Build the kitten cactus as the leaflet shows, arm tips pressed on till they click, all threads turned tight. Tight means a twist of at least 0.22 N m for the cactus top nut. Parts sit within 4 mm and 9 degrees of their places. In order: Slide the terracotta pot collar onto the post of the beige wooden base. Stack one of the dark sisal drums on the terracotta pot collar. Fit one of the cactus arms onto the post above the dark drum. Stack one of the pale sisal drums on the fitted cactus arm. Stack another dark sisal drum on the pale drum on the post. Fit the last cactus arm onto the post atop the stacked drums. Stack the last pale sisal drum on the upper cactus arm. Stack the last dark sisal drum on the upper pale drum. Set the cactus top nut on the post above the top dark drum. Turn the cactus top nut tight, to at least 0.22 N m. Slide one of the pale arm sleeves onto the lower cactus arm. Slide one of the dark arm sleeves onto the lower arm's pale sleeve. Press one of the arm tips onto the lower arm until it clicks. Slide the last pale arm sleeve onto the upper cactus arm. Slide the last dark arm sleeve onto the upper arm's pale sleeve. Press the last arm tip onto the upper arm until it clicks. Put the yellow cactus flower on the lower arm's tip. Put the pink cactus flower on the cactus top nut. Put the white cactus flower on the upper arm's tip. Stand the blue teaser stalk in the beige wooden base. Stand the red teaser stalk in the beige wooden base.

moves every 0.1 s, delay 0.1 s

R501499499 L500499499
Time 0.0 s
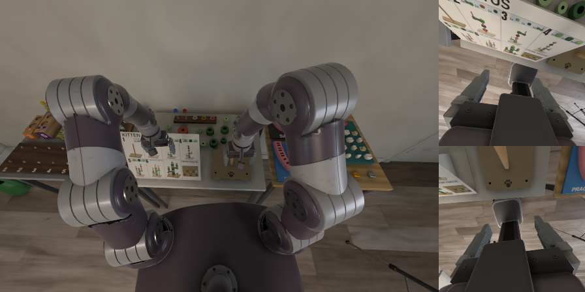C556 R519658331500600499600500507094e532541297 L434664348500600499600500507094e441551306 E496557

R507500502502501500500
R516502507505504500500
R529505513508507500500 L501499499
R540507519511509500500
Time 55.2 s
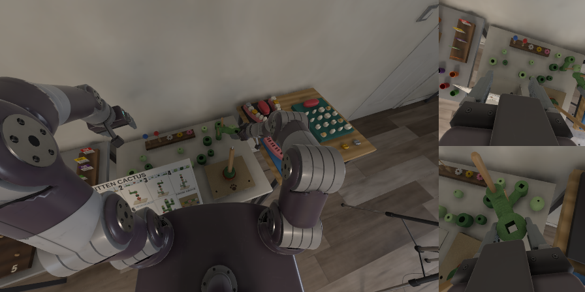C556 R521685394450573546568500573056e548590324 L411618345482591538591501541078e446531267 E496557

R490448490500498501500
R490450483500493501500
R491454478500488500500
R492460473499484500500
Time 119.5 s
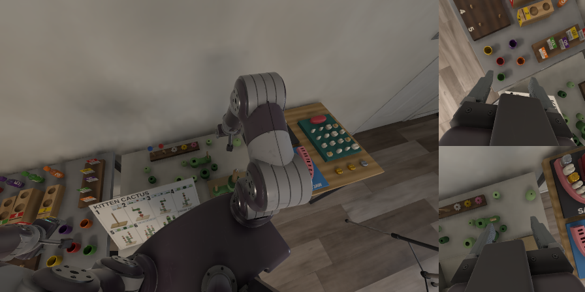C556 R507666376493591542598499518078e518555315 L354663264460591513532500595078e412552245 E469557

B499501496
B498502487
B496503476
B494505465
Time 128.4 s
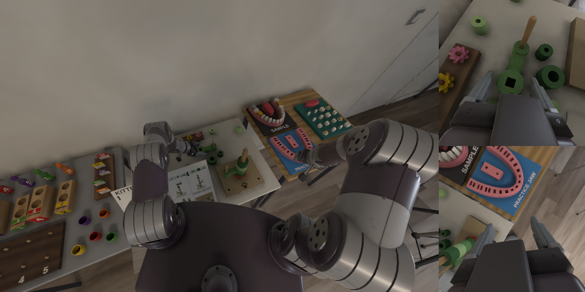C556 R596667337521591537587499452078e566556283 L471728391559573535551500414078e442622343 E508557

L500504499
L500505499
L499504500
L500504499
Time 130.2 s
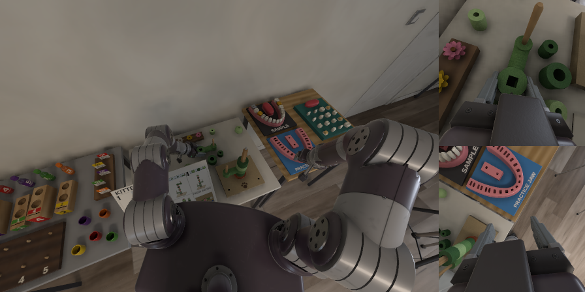C556 R596667337521591537587499452078e566556283 L471732391559573535551500414056e442626343 E508557

L500473499500499500500
L500458500500497500500
L501448499500495500500
L503444498500494499500
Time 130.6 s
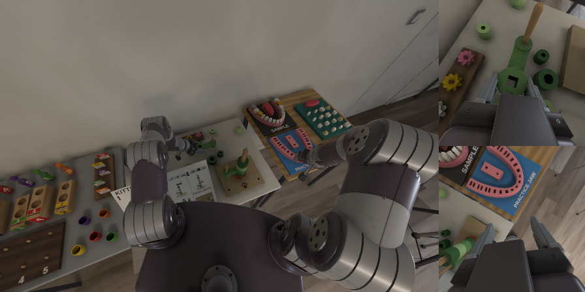C556 R596667337521591537587499452078e566556283 L471719391557574537555500416056e443615344 E508557

L505444497500494499500
L510445495500495499500
L514446493500495499500
L519449490
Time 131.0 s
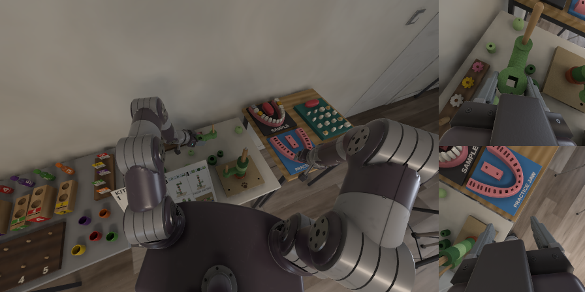C556 R596667337521591537587499452078e566556283 L474696389553573542562500422056e446591340 E508557

L525451488500498499500
L530453485
L533457482
L536462480500502499500
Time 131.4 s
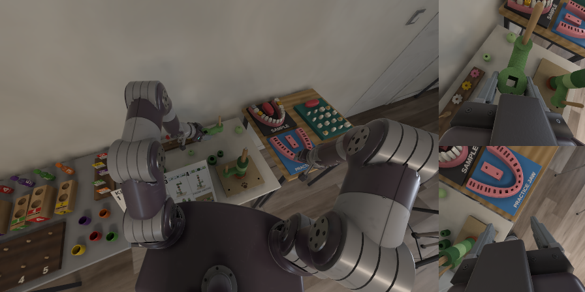C556 R596667337521591537587499451078e566556283 L484676384552573544565500424056e454572332 E508557

L539465478500504499500
L542467477500505499500
L542469476500505499500
L542471475500505499500
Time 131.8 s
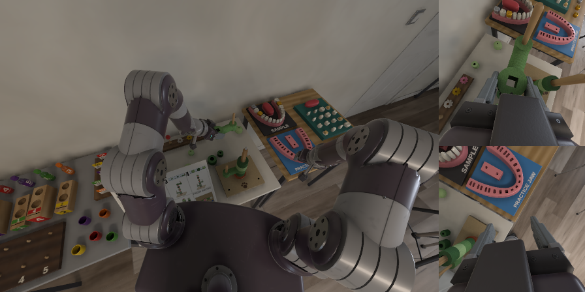C556 R596667337521591537587499451078e566556283 L501662375554574542561500421056e464558322 E508557

L543472473500505499500
L542474470500506499500
L540476468500506499500
L536481467500506499500
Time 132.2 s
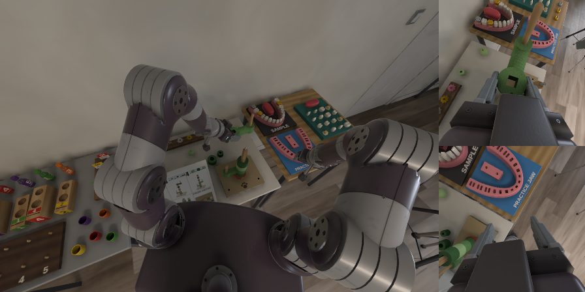C556 R596667337521591537587499451078e566556283 L518651364556573538556500417056e471549310 E508557

L531487468500506499500
L522493475500505499500
L512497483
L505498490
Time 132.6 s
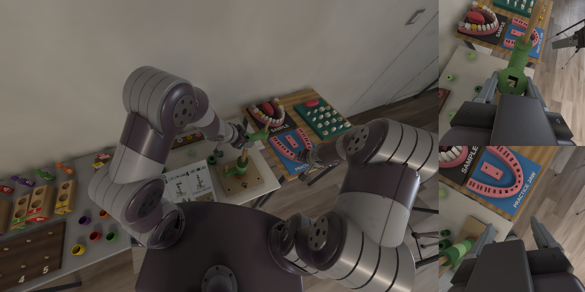C556 R596667338521591537587499452078e566556283 L530647353559573534550500413056e476546302 E508557

hold
hold
hold
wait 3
L499505498
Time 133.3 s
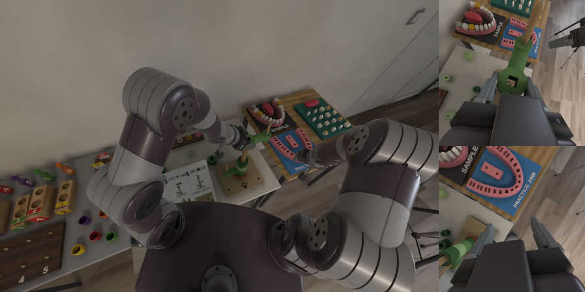C556 R596667337521591537587499452078e566556283 L531647351559573533549500413056e476545300 E508557

L499511497
L499514497
L499515498
L499516499
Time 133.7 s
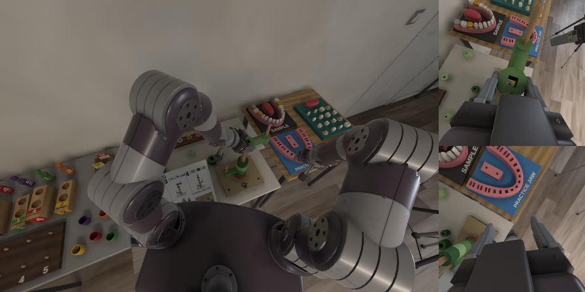C556 R596667337521591537587499452078e566556283 L531651350559573534549500413056e478548302 E508557

L499518499
L499525499
L500536499
L500543500
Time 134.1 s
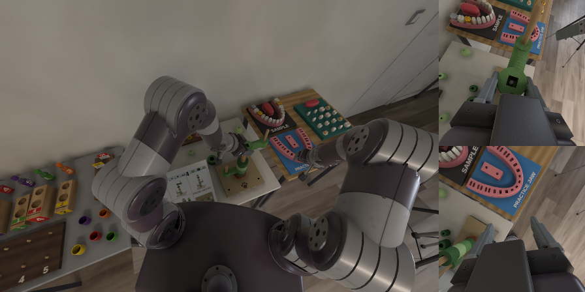C556 R596667338521590537587499452078e566556283 L531660350559573533549500413056e481554307 E508557

L500542500
L500534500500500500500
L500522499
L500514499
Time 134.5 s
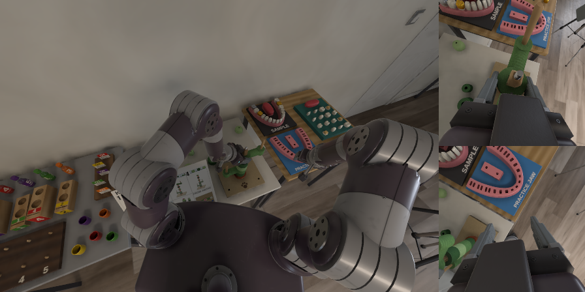C556 R596667337521590537587499452078e566556283 L531678350560573533549500413056e486568315 E508557

L500510499
L500505499
hold
hold
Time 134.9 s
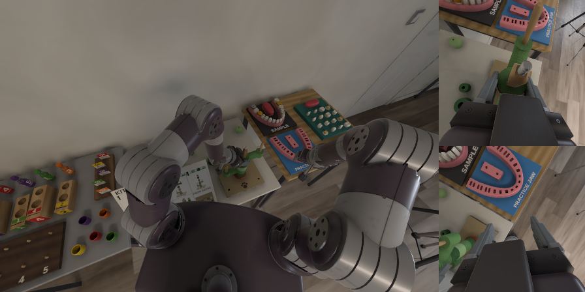C556 R596667337521591537587499452078e566556283 L530682350559573533549500413056e487572317 E508557

L499499499
hold
hold
hold
L500499499500500500522
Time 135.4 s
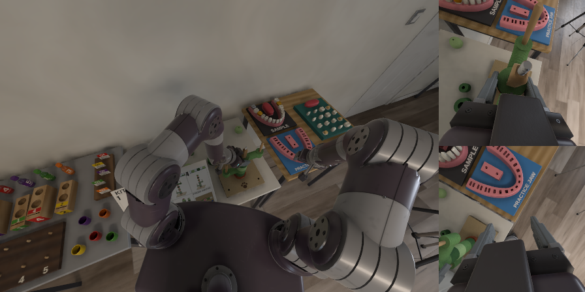C556 R596667337521591537587499452078e566556283 L530682350559573533549500413056e487572317 E508557

hold
hold
hold
hold
hold
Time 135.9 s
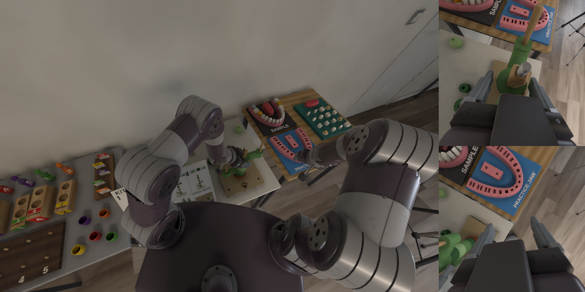C556 R596667337521591537587499452078e566556283 L531682350559573533549500413078e487572317 E508557

hold
hold
L498500499
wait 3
L493491495
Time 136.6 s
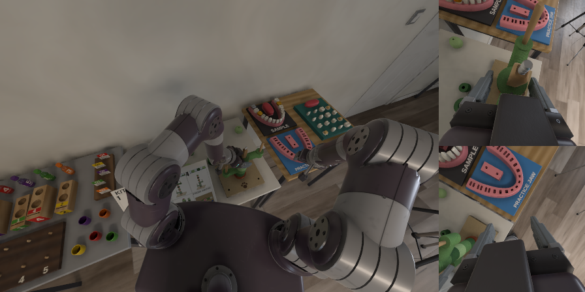C556 R596667337521591537587499452078e566556283 L530683350559573533549500413078e487572317 E508557

L485482492
L473475491500497501500
L464472492499493502500
L459474497498488502500
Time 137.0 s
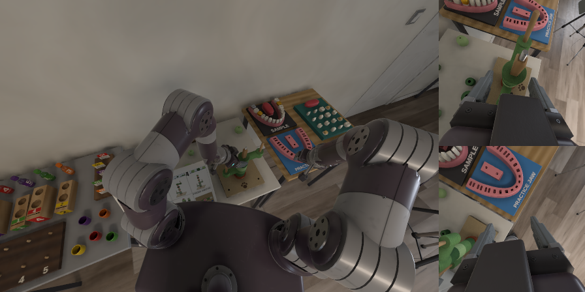C556 R596667337521591537587499452078e565556283 L522674347558574535552500415078e482566314 E508557

L458480503497484503500
L458484507497482504500
L459486508497482504500
L459487508497483503500
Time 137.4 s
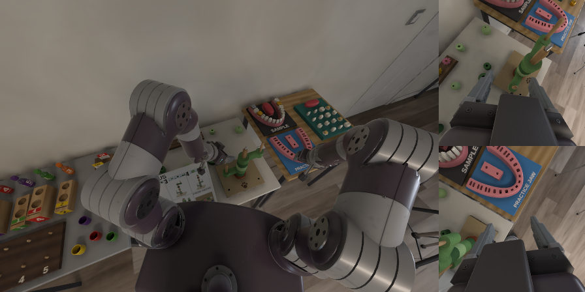C556 R596667338521591537587499452078e566556283 L504666349545578544570500429078e472555307 E508557

L459487508496482503500
L459487508496482503500
L460487508497482503500
L460487507496482502500
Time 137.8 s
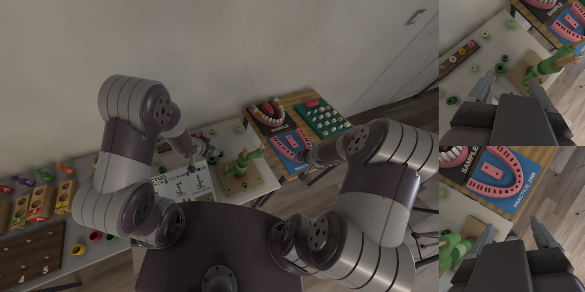C556 R596667338521591537587499452078e566556283 L487661352530582549586499449078e465548302 E508557

L460487507496482502500
L460487507496482502500
L461487507496482502500
L460487506496482502500
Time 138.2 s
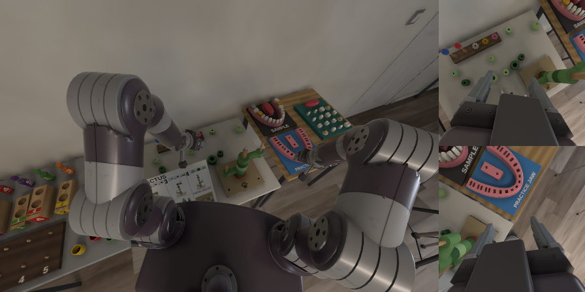C556 R596667338521591537587499452078e566556283 L471655356515585550596499473078e460544297 E508557

L461486506496482501500
L460486506496481501500
L460486506496482501500
L460485506496482500500
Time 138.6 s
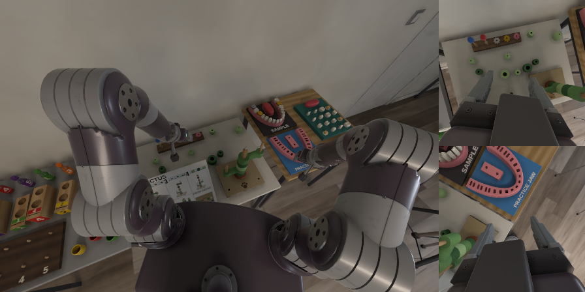C556 R596667338521591537587499452078e566556283 L455650359501588547600500499078e456540295 E508557

L461486505496483500500
L466488505497488500500
L473489504499493500500
L484493502
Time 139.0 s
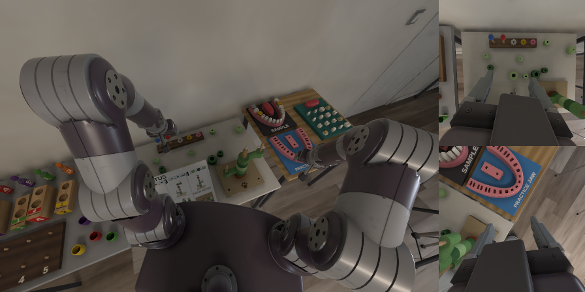C556 R596667337521591537587499452078e566556283 L441646361492590542598500519078e452537296 E508557

hold
hold
L499499499500500500500
L499499499e499498503
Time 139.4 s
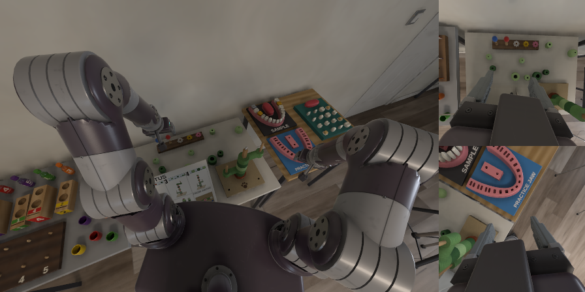C556 R596667338521591537587499452078e566556283 L438645361491591542598500521078e451536296 E508557

Le499498503
hold
hold
L500499499 B501498506
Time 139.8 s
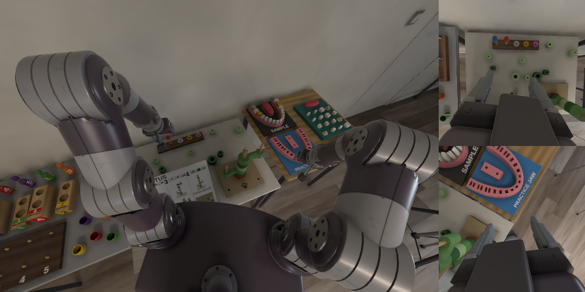C556 R596668337521590537587499452078e566557283 L438646361491591541598500521078e451537297 E508557

B503495516
B506492528
B509489539
B511486549
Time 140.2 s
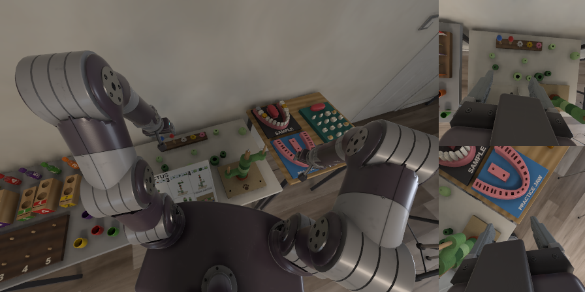C556 R596668338521590537587499452078e566557282 L438645362491591542598500521078e452537298 E508557

B512484557
B514482565
B515481570
B517479575
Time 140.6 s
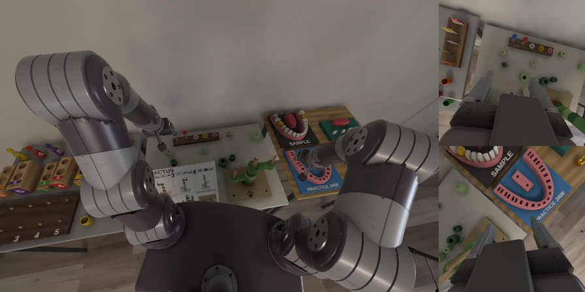C556 R596668338521590537587499452078e566557281 L438645362491591541598500521078e451537298 E508557

B518479578
B518479578
B517479578
B516479575
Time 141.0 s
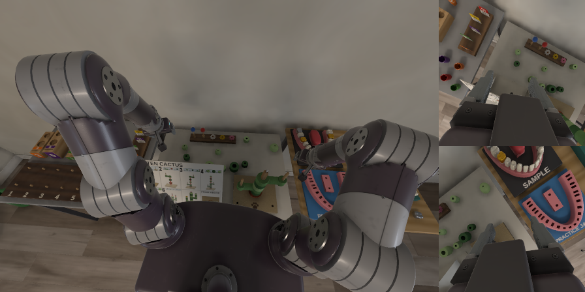C556 R596668337521591537587499452078e565557281 L438645361491591541598500521078e451537298 E508557

B515481569
B514483564
B512485555
B510487547
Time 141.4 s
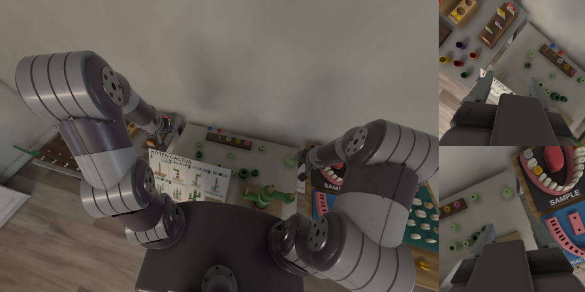C556 R596668337521591537587499452078e565557281 L438645361491591541598500521078e451537298 E508557

B508489536
B505493525
B503496514
hold
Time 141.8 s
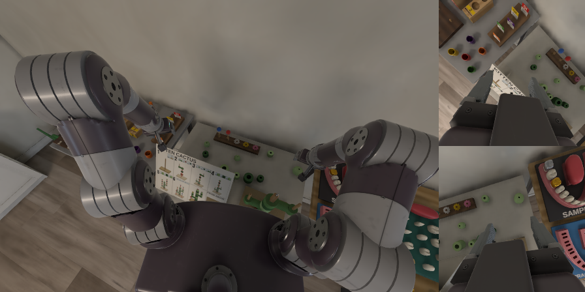C556 R596668337521591537587499452078e565557282 L438645361491591541598500521078e451537297 E508557

hold
hold
hold
hold
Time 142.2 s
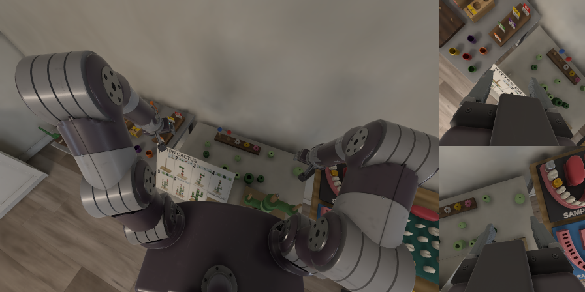C556 R596668337521591537587499452078e566557283 L438645361491591541598500521078e451537297 E508557

E499500
E483500
E455500
E424500
E405500
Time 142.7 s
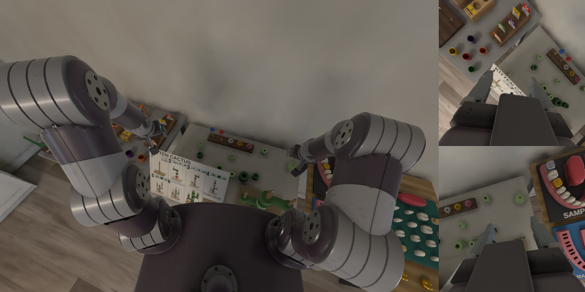C556 R585668347517591539592499461078e560557290 L425645354487591540595500531078e445537292 E502557

E407500
E432500
hold
hold
